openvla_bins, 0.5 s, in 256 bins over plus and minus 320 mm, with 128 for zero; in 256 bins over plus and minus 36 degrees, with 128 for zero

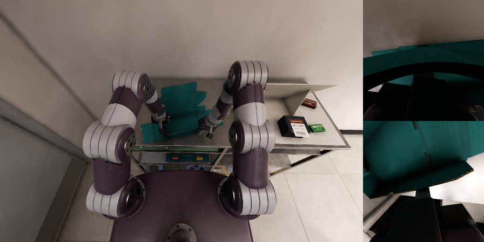R 112 65 844, -31 48 82, 95 15 27, 0. L -119 17 887, 0 35 94, 100 1 0, 6. Base. Head 0 57. Camera 786, 0 -54 -84

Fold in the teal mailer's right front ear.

107 140 125 112 136 123 1 128 128 128 128 128 128 1 128 128 128 128 128
